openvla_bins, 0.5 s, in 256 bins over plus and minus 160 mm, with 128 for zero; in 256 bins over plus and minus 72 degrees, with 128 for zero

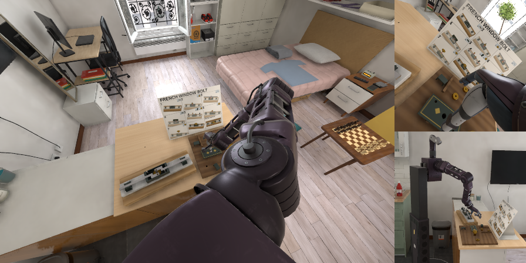R 61 74 772, 0 57 82, -33 -77 54, 81, tips 13 -11 103, 19 86 105, 5 89 105, -9 33 55, -18 32 51. Base. Head -48 55. Camera 809, 0 -57 -82

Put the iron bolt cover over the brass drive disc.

130 150 157 128 128 128 228 128 134 129 128 123 129 128 123 128 128 128 128 128 128 128 128 128 128 128 128
